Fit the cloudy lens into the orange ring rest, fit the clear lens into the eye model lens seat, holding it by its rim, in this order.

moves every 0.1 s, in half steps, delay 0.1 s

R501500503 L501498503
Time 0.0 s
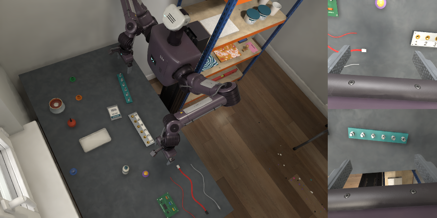C560 R491812489500600500447500585110e477720562 L550815355500600500447500585110e610725399

B500500497
B500501491
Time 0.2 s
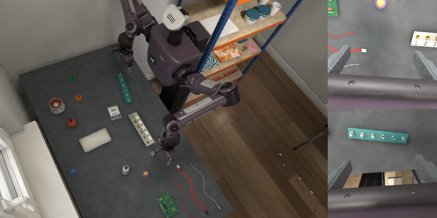C560 R491812489500600500447500585110e477720562 L550815355500600500447500585110e610725399

B499502482
B498502472
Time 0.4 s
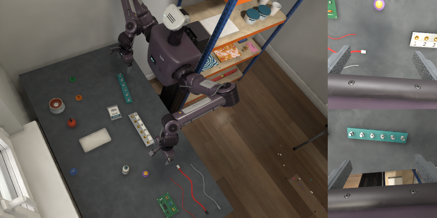C560 R491812490500600500449500586110e478720563 L548815355500600500449500586110e608725398

B498503463
B498504455
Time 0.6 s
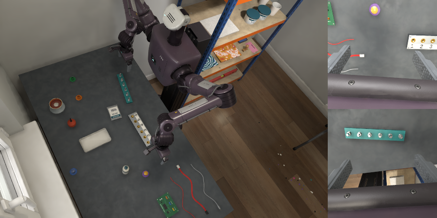C560 R492812493500600500453500588110e481720566 L541815356500600500453500588110e605725396

B498505448
B497505442
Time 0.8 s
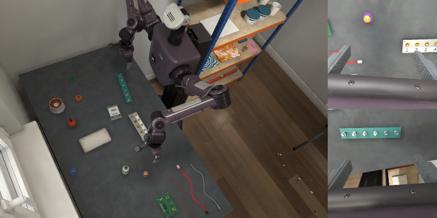C560 R492812499500600500460500591110e486720571 L531815358500600500460500592110e598725393

B497505436
B497506430
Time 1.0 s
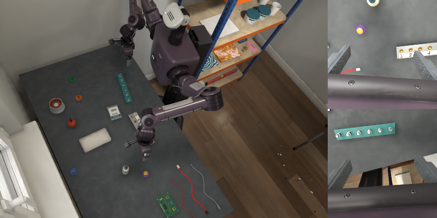C560 R493812505500600500468500595110e494720578 L519815361500600500468500595110e590725390

B497507426
B497507423
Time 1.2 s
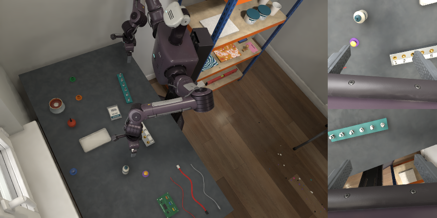C560 R495812512500600500479500598110e503720584 L505815366500600500479500598110e579725388

B497507421
B496507420
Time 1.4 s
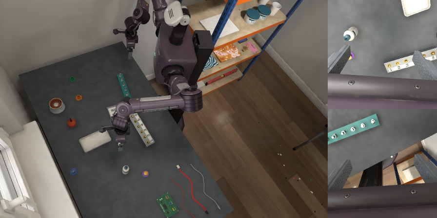C560 R497812518500600500488500599110e515720590 L494815372500600500488500599110e566725386

B496507420
B497507421
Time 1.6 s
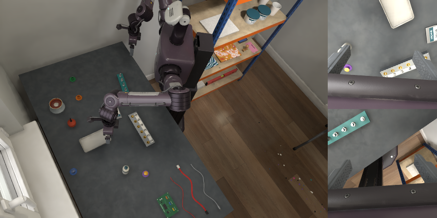C560 R502812527500600500503500600110e528720595 L477815383500600500503500600110e554725386

B497507424
B497506428
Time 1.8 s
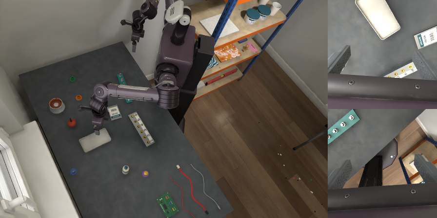C560 R507812534500600500515500599110e541720598 L464815394500600500516500599110e541725388

B497506432
B497505437
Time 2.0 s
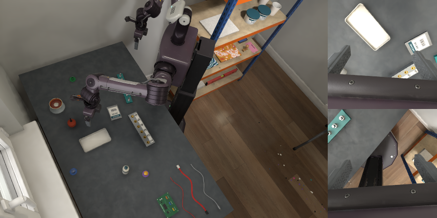C560 R512812540500600500526500597110e553720600 L454815405500600500526500596110e530725391

R504498502 B497505443
B498504450
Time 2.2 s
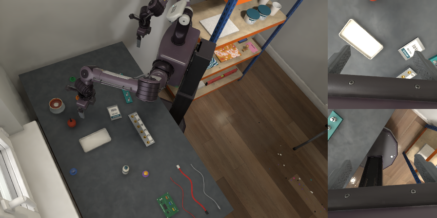C560 R517812544500600500535500594110e564720600 L447815416500600500535500594110e520725395

B498504458
B498503467
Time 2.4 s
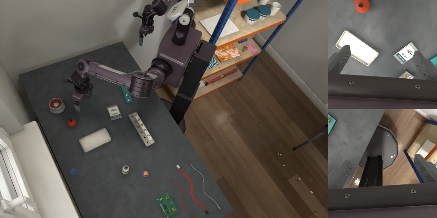C560 R521812547500600500542500591110e573720600 L442815424500600500542500591110e512725398

B499502475
B500501484
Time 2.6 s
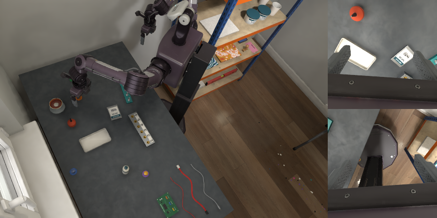C560 R524812549500600500546500589110e579720599 L439815430500600500546500589110e508725401

hold
hold
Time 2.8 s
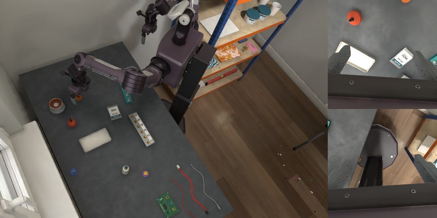C560 R525812550500600500548500588110e581720598 L437815432500600500548500588110e505725402

hold
hold
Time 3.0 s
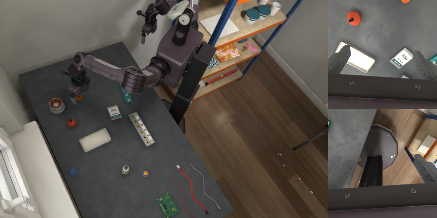C560 R525812550500600500548500588110e582720598 L437815432500600500548500588110e505725402

hold
hold
L486504507500498500460
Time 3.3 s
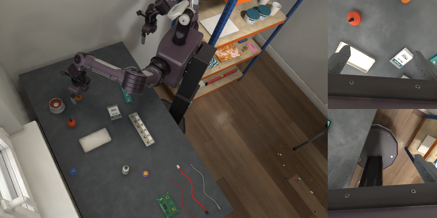C560 R525812549500600500548500588110e582720598 L438815432500600500548500588110e505725402

L465512515500496500460
L441522524500494500460
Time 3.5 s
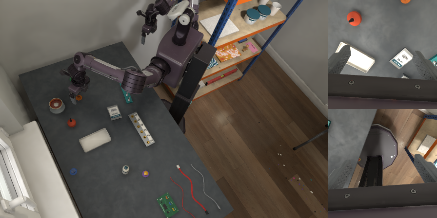C560 R525812549500600500548500588110e581720598 L436815433500600500547500588110e504725403

L425526530500494500500
L418530531499494502460
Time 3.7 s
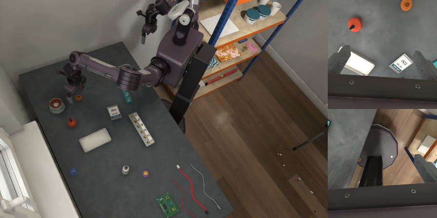C560 R525812549500600500548500588110e581720598 L430818435501600500545500589108e497726407

L414530533501494503460
L414528533501494503460e425536558
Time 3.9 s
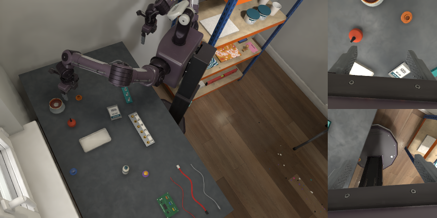C560 R525812550500600500548500588110e581720598 L420821438501600500543500590079e489728412

L415528532499494502467
L421528530499496502500
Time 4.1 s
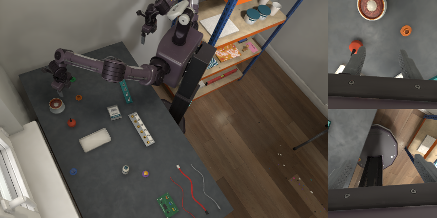C560 R525812550500600500548500588110e582720598 L410825442501600500541500591050e480731419

L428524529501496503500
L444518521
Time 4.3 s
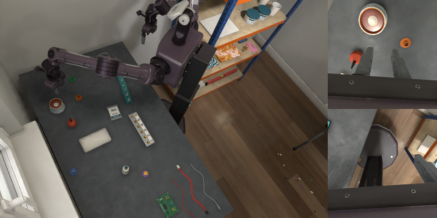C560 R525812549500600500548500588110e582720598 L401828445501600499539500592032e473735427

L463510514
L483502508
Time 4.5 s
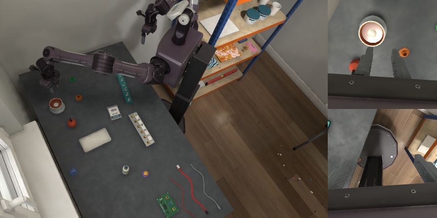C560 R525812550500600500548500588110e582720598 L394831447501600500538500592032e469739433

L498498504
hold
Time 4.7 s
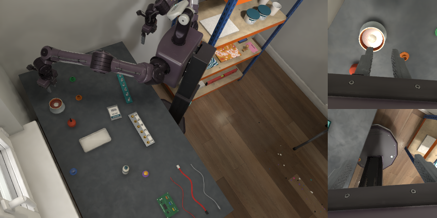C560 R525812550500600500548500588110e582720598 L392832448501600500538500592032e468741435

hold
hold
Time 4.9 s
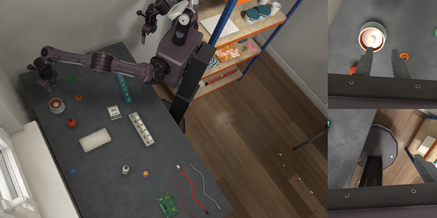C560 R525812549500600500548500588110e582720598 L392832448500600500538500592032e468741435

L502498501
R502504501 L502502501
R504516500e496516500 L504514502e497520507
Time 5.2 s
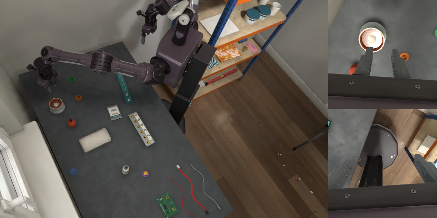C560 R525812550500600500548500588110e582720598 L392832449500600500538500592032e468741435

R504532500e498534499 L504532500e498536505
R502546501e496544500 L504544500e496548505
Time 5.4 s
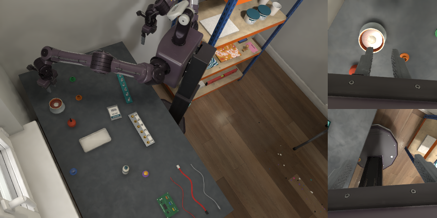C560 R525814549500600500548500588110e581721598 L392833449500600500538500592032e467742435

R502552501e491544500 L502548501e496550505
R502548501e494542499 L502546501e496548505
